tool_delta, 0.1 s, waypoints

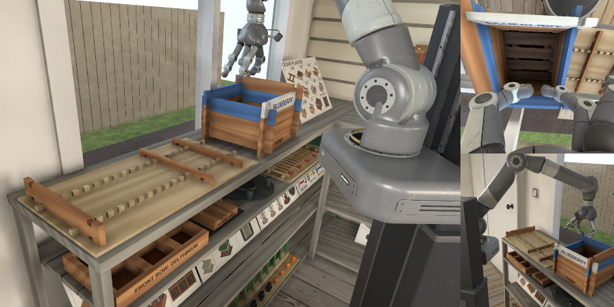R 86 193 1203, -1 100 1, -54 1 -84, 12, tips 0 -19 157, 30 124 157, 0 17 160, -30 125 157. Base. Camera 448, 2 39 92, 100 -6 0

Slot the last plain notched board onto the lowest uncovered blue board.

R500562505499501499501t500500500i500500501m500500500r500500500 B500500500
